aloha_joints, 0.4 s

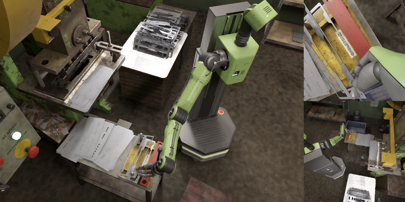R joints 37 42 47 -94 -104, 410 -661 703, -33 -87 -37, -3 40 -92, 0, tips 14 42 124, 19 54 125, 3 50 125, -12 45 119. Torso joints 528. Base. Camera 909 -744 1978, -58 17 -79, 27 96 1
[0.638, 0.727, 0.828, -1.643, -1.807, 0.00, 0.014, 0.042, 0.124, 0.019, 0.054, 0.125, 0.003, 0.050, 0.125, -0.012, 0.045, 0.119, 0.528, 0.000, 0.000, 0.000]

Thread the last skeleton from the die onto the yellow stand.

[0.640, 0.722, 0.808, -1.625, -1.803, 0.00, 0.017, 0.069, 0.111, 0.020, 0.035, 0.115, 0.004, 0.043, 0.122, -0.011, 0.044, 0.119, 0.528, 0.000, 0.000, 0.000]
